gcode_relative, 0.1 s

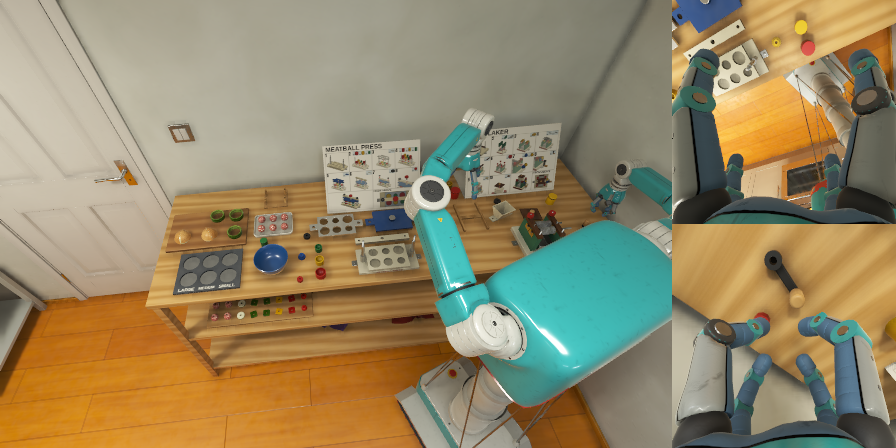R 305 -707 102, -1 -1 -100, 93 -38 -1, 38, tips 0 -26 124, 26 0 123, 0 26 123, -26 0 123. L 468 -39 417, 1 0 -100, -1 -100 0, 126, tips 0 73 123, 73 0 123, 0 -73 123, -73 0 123. Base. Camera -131 656 1211, 60 -26 -76, -44 -90 -4

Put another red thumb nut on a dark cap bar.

T1 G91 G1 X-4.1 Y-6.0 Z-2.8 A0.4 B0.1 C7.3 S37.9
